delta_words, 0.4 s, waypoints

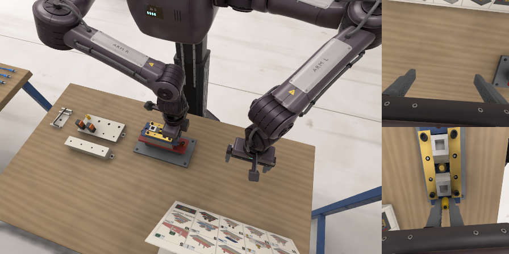R -69 716 370, 0 100 0, 31 0 95, 12. L 160 685 249, 0 100 0, -95 0 31, 110. Base. Camera 857, -2 87 49, 100 3 0

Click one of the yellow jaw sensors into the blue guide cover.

R down 10 tipaway 0 close 12 L right 0 B500500500
